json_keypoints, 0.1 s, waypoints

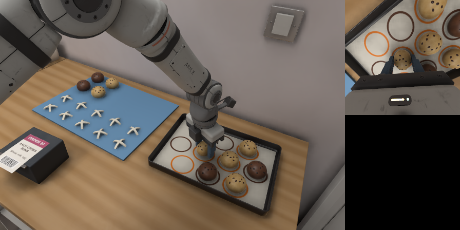R 675 -214 25, 15 -7 -99, -42 -91 0, 46. Base. Camera 182 -363 558, 68 37 -63, 50 -86 4
{"arm": {"points": [657.5, -204.8, 142.8, 689.2, -183.8, 24.4, 661.7, -243.5, 24.7]}, "base": [0.0, 0.0, 0.000]}

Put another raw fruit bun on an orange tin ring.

{"arm": {"points": [656.3, -203.6, 139.8, 692.3, -175.1, 21.3, 657.2, -251.1, 21.9]}, "base": [0.3, 0.0, 0.000]}
